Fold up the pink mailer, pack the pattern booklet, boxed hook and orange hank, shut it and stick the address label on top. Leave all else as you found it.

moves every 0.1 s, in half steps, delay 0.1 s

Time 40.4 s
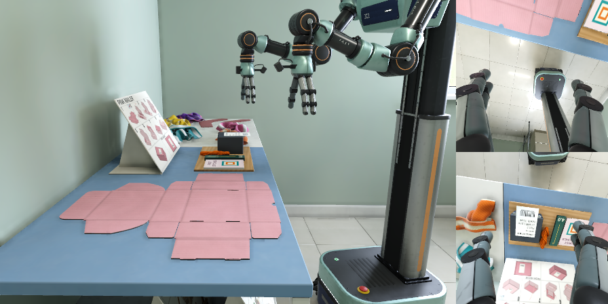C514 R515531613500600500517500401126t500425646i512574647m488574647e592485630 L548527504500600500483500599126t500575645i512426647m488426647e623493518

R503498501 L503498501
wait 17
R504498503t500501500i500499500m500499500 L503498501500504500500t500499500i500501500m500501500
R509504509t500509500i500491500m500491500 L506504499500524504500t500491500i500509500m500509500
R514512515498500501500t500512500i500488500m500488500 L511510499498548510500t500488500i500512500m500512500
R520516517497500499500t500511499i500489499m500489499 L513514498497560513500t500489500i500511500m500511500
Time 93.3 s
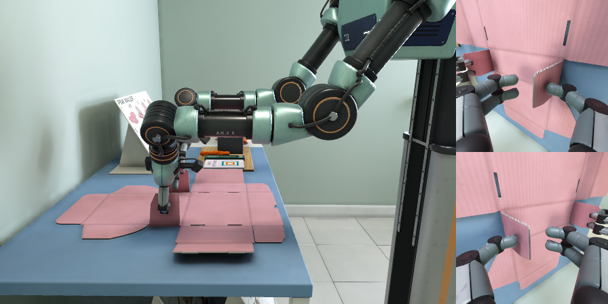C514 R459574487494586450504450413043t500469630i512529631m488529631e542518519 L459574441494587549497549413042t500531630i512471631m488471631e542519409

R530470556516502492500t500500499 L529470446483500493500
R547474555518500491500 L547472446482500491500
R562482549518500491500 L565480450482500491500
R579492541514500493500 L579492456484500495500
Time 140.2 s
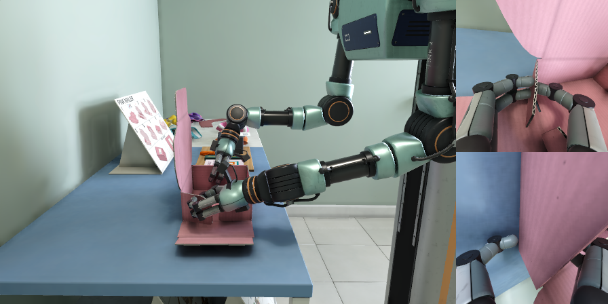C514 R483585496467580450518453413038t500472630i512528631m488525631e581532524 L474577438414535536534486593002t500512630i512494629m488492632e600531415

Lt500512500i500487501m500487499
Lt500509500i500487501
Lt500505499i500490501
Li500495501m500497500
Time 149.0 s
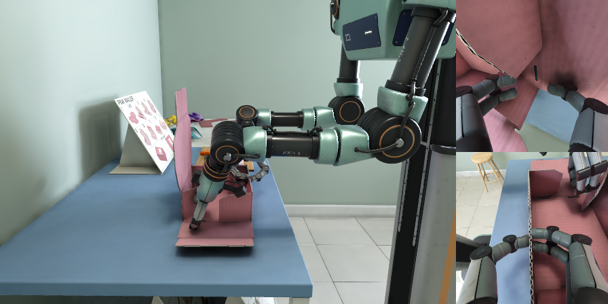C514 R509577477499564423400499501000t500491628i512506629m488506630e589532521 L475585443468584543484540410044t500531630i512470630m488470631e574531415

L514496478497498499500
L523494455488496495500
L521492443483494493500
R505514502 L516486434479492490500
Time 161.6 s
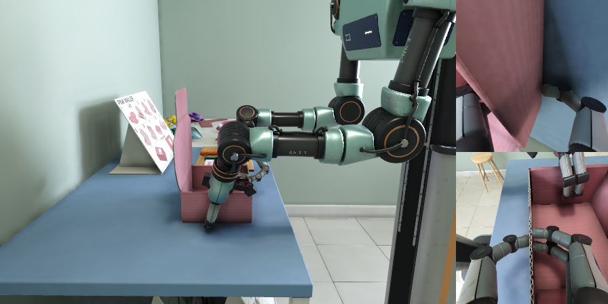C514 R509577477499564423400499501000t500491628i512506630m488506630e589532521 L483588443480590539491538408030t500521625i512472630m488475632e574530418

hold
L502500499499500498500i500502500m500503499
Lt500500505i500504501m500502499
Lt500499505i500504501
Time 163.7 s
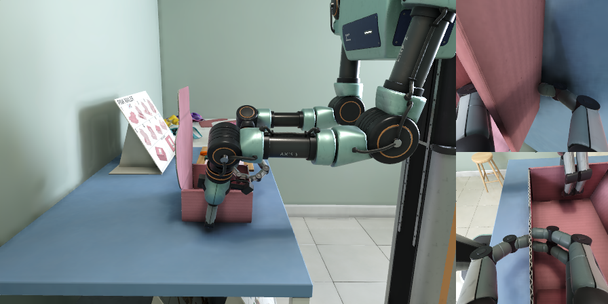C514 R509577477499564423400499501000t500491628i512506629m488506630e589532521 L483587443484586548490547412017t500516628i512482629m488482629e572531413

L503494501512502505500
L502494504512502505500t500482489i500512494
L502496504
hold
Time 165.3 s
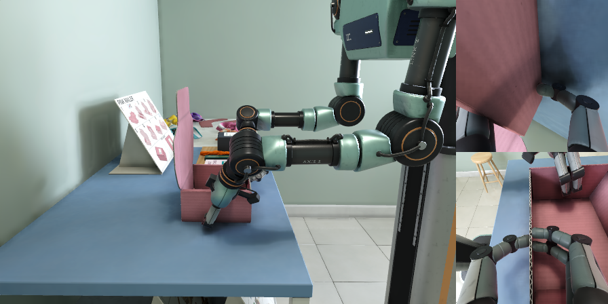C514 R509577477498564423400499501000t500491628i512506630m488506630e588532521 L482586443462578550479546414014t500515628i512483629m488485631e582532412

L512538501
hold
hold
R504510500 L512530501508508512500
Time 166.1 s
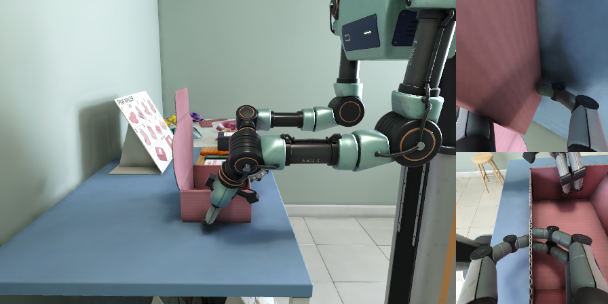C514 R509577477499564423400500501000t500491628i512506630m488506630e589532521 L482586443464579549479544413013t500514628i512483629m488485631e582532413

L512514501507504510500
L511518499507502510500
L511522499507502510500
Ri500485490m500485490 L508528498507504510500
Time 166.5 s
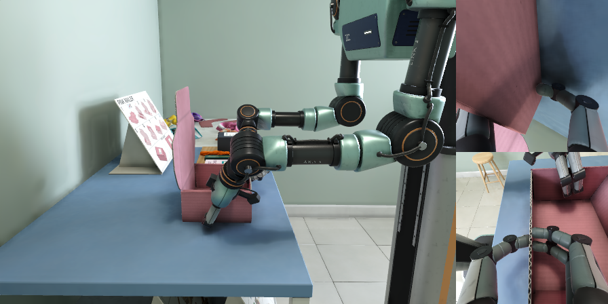C514 R510576476499564423400500501000t500491629i512506630m488506630e589532521 L482586443462578550478545413013t500514628i512483629m488485631e583532413

L510532497508506512500
L510536497506506513500
L510540497507506514500
hold
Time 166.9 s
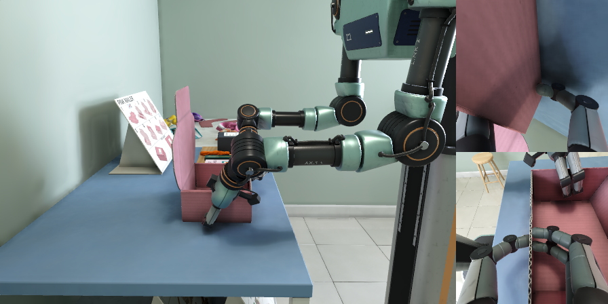C514 R510576476499564423400499501000t500491629i512507630m488506630e589532520 L482586443461577551478546414013t500514628i512483628m488485631e583532412

hold
L511540499
hold
L511538499
R504504503 L511532499505508511500
L511522499505506506500
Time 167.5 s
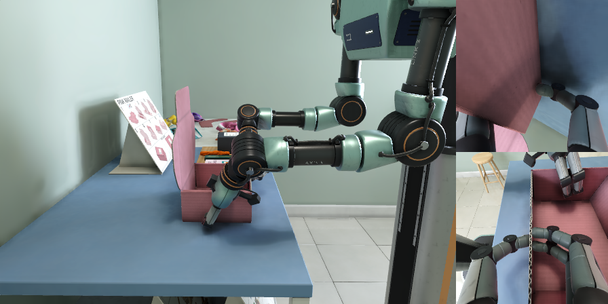C514 R510576476499564423400499501000t500491629i512507630m488506630e589532520 L482586443461577550479546414013t500514627i512483628m488485631e583532412

R506502504 L509514500504504503500
R508500503 L509506500504504503500
L509508500
L508514498506502508500
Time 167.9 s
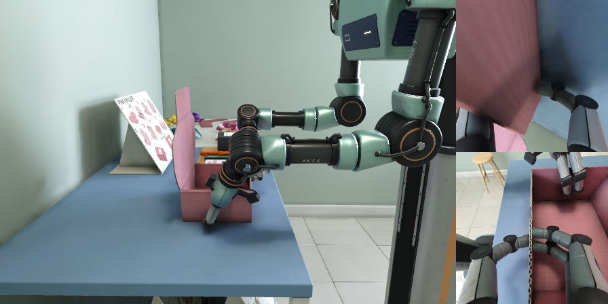C514 R510576476499564423400500501000t500491629i512507630m488506630e590532521 L482586443464579549479545413012t500514628i512483629m488485631e583532413

R505500502 L508518498507502510500
L508524498507504510500
L508530498507504510500
Ri500484488 L508534498505504511500
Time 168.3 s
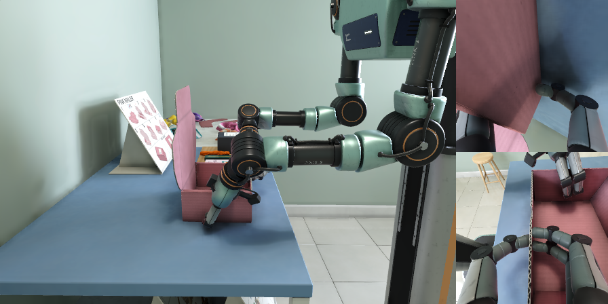C514 R510576476499564423400499501000t500491629i512507631m488506630e590532520 L482586444462577551478546414013t500514628i512483629m488485631e583532412

L508538498506506513500
L508544498
L508544498506506513500
hold
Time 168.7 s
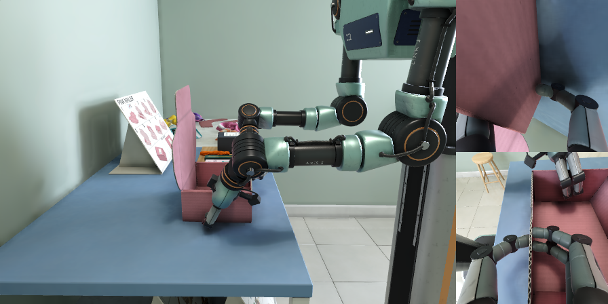C514 R511575476499564423400499501000t500492629i512507631m488506630e590532520 L482586444461577551478546414013t500514627i512483628m488485631e583532412

hold
hold
R500508504 L508536498506508508500t500492496i500507498m500507496
R498510505 L509530500504506503500t500501500i500501500m500501500
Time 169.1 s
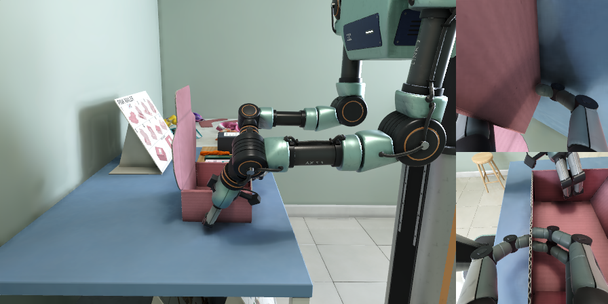C514 R511576476499564423400499501000t500492629i512507631m488506630e590532520 L482586444461577550479546414013t500513627i512483628m488484631e583532413

R496512506 L509524500502504499500t500502500i500499500m500499500
R496510504 L508516498501504497500t500503500i500498500m500498500
R495510503 L507508496500502496500t500504501i500498500m500496500
R495512503 L505502497496500493500t500503500i500498500
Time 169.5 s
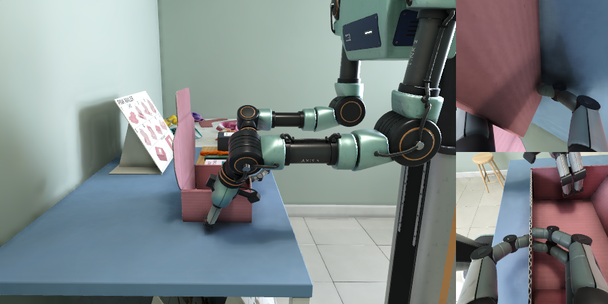C514 R510577477499564423400500501000t500491629i512506630m488506630e589532521 L483587444466581549481545413019t500517627i512479629m488482632e582532414

L504502498493498486500
L502504499488496479500
Ri500486491 L500506500484496477500
L503506501483496475500t500502501i500501500m500499499
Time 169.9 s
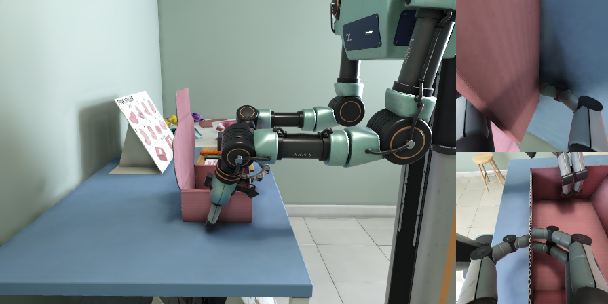C514 R510577477499564423400500501000t500491628i512506630m488505630e589532521 L484587443474587543488541410023t500518627i512478629m488479632e579531416

L502504499489498483500t500503502i500502501
Lt500503502
Li500501501
L500500500t500496501i500503501m500505500
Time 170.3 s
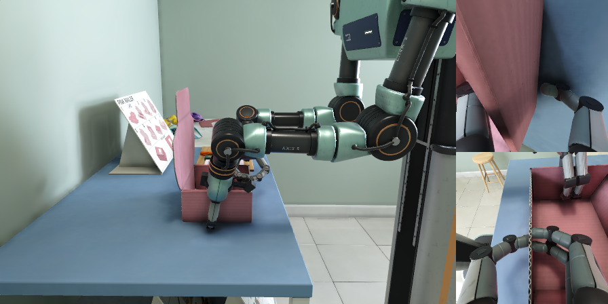C514 R509577477499564423400500501000t500491628i512506630m488505630e589532521 L484588443483591537493536407025t500521629i512479630m488479631e574530419

Li500504501
Lt500496500i500504500m500505499
Lt500497500i500505500m500501500
Li500505500
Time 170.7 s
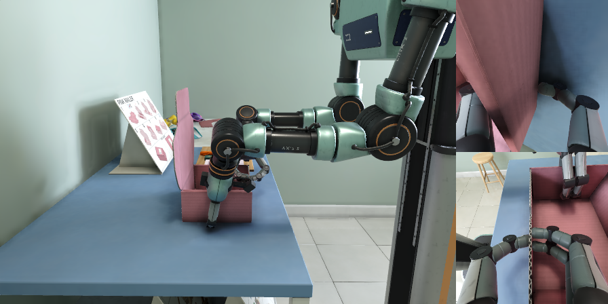C514 R509577477499564423400500501000t500491628i512506630m488506630e589532521 L484588443483591537493536407017t500517630i512483631m488483631e574530419

Lt500497500i500499500
Lt500497500i500499500
Lt500496500
hold
Lt500499498i500504498m500504498
Lt500492493i500510495m500511495
Lt500485488i500516491m500516491
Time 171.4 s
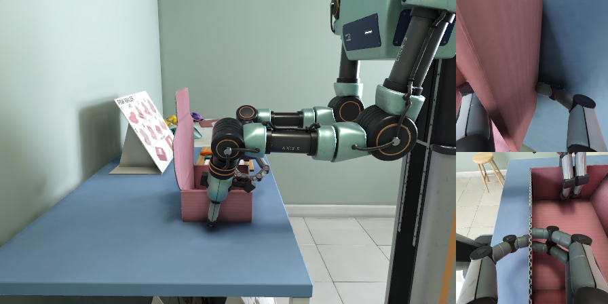C514 R509577477499564423400500501000t500491628i512506630m488506630e588532521 L484588443483591537493536407013t500513629i512483631m488483631e574530419

Lt500483487i500516491m500516491
L500498500504500500500t500482488i500514493
L500496500507500501500m500513493
L500496500509500500500
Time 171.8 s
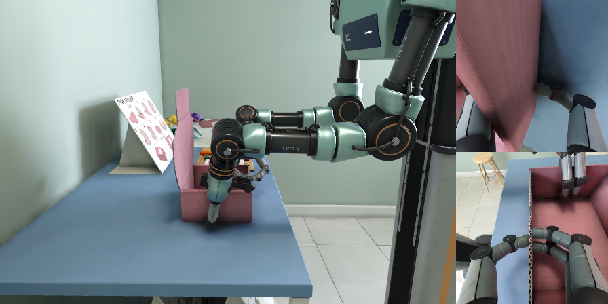C514 R509577477499564423400500500000t500491628i512506630m488506630e589532521 L484588443483591537492537407007t500511628i512487629m488486629e574530418

L500496500509500500500i500513493m500514492
L500494500511502499500
L500494500512502501500
L500494500513502500500
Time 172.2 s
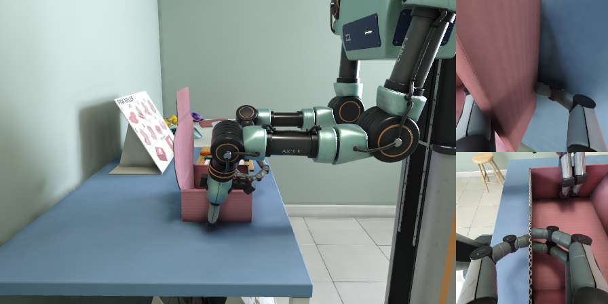C514 R509577477499564423400500500000t500491628i512506629m488506630e589532521 L484588443483589542492541409008t500511628i512486630m488486630e573531415

L498494501513502500500
hold
hold
hold
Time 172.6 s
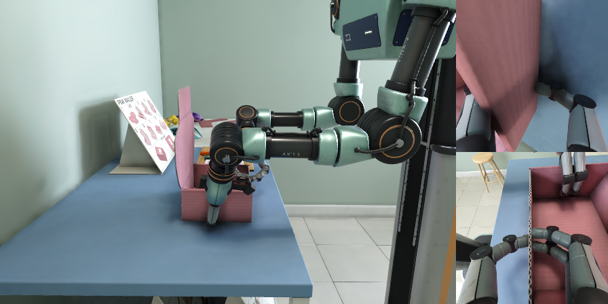C514 R509577477499564423400499500000t500491628i512506629m488506630e589532521 L484587443483587546491545411008t500512628i512486631m488486631e573531414

L501498502508502507500
L499500503512506514500
L501502502512506521500
L499506503512504525500
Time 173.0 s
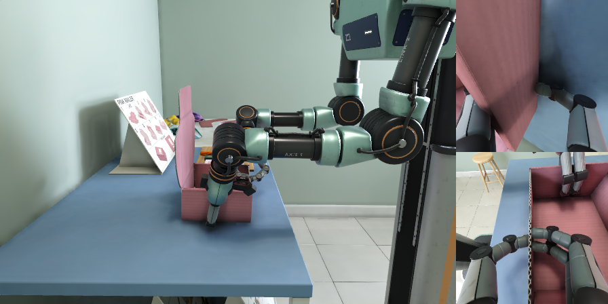C514 R509577477499564423400499500000t500491628i512506629m488506630e589532521 L484587443479586547487545412009t500512628i512486630m488487631e576531414

L498512501512506530500
L498516501514506529500
L500522500513506527500t500482488i500514492m500514490
L500526500512508528500
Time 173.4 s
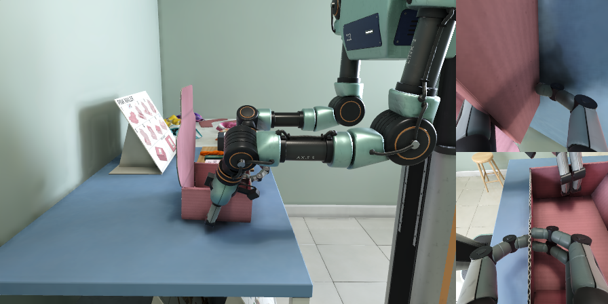C514 R509577477499564423400499500000t500491629i512506629m488506630e588532521 L483586443468581548482545412009t500513628i512486629m488487631e581532413

L503530501512510525500
L504532500513510522500
L504536500514510520500
L506538499
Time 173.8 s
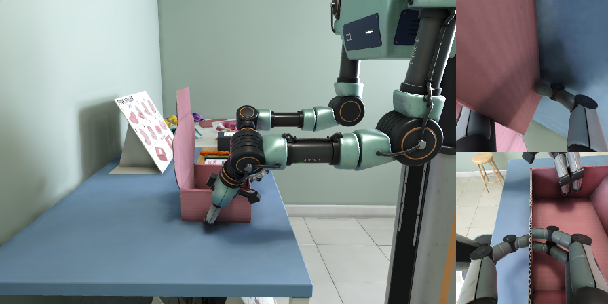C514 R509577477499564423400499501000t500491629i512506630m488505630e588532521 L482586444462579549479544413009t500513628i512486629m488487632e583532413

hold
hold
L508542498t500483490i500513494m500513490
L507544496t500486493i500511496m500510493
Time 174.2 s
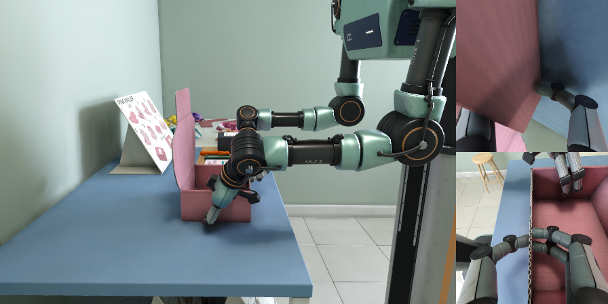C514 R509577477499564423400499501000t500491629i512506630m488505630e588532521 L482586444462578550480545413010t500513628i512486629m488487632e583532413

L507546496t500489496i500508498m500507495
Lt500492497i500506498m500505495
Lt500493499i500506499m500504496
L510544497t500494499i500506499
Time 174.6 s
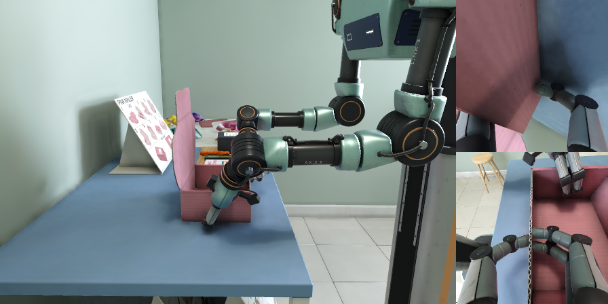C514 R510577477499564423400499501000t500491629i512506630m488505630e588532521 L482587444461577550479545413011t500513627i512484629m488486632e583532413

Rt500513490i500489493m500489493 L510542497509514513500t500496500i500505500m500503498
R498510501t500505497i500496498m500496498 L511536499507514510500t500499500i500503500m500501500
R500508500502500499500t500499500i500501500m500501500 L511530499505512506500t500501500i500501499m500499500
R500506500502502499500t500498500i500502500m500502500 L509524500505510502500t500503500i500501499m500498500
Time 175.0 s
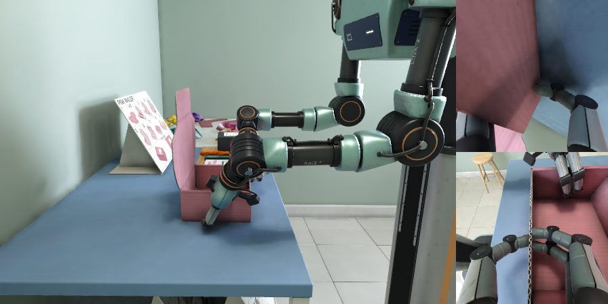C514 R510577477499564423400499501000t500490629i512506630m488505630e589532521 L482587444462578550478545414013t500513626i512480630m488485632e582532413

R501504497t500497500i500504500m500504500 L508516498504510500500t500504501i500500499m500497500
R503498496500504500500t500496500i500504500m500504500 L508508498502508499500t500505501i500499500m500496500
R503496496t500494500i500506500m500507500 L505500497499504498500t500510502i500493500m500490499
R503494496500504500500t500497501i500504501 L504494498498502496500t500509502i500492501
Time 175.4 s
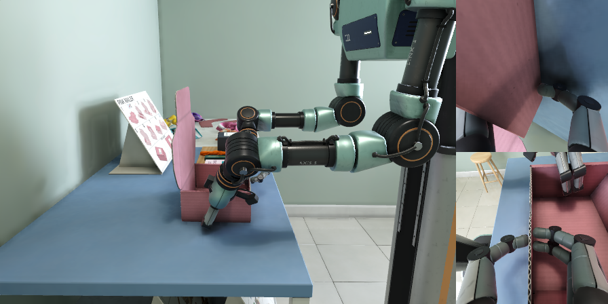C514 R510578477497564423400500503007t500486629i512511630m488510630e590532521 L482587444467579552477546414021t500518627i512477629m488482631e580532412

R504494498t500498501i500504501m500505501 L502488499498502496500i500492501
Rt500492501i500509501m500510501 L503490501500502496500t500503501i500497501
Ri500509500 Li500503500
Rt500494500m500506500 Li500505500
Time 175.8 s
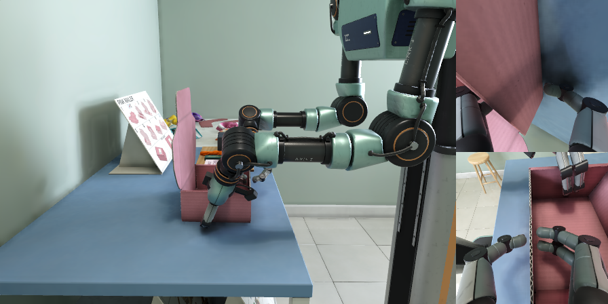C514 R510577476496564424400500504021t500480630i512518631m488518631e591532520 L482585444470581551477546414037t500526629i512470630m488474631e579532413

L502500499t500501500
hold
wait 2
R502496499t500497500i500503500m500504500 L502498499i500499500
R502478504t500495500i500505500m500506500 L504486500502502499500
